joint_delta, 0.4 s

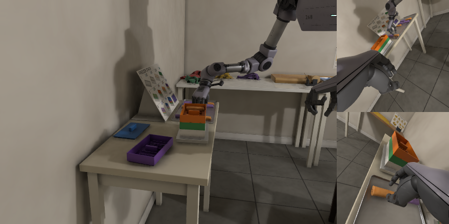R joints -4 26 94 54 -59 -45, 433 -347 49, 3 5 -100, 77 63 5, 11, tips 15 28 124, 22 65 126, 5 43 74, -11 40 66, -27 38 59. L joints -25 23 142 47 -85 -39, 281 219 190, 0 -1 -100, -46 89 -1, 21, tips 15 -29 124, 22 -65 126, 5 -65 125, -11 -40 66, -27 -38 59. Torso joints 718. Base. Camera 1110 851 455, -36 -89 -29, -93 37 0

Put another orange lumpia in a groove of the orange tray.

R501495487498509493502t500498501i500502500m500500500r500500500l500500500 L500501500500500500499t499500500i500500500m500501500r500500500l500500501 B500500500
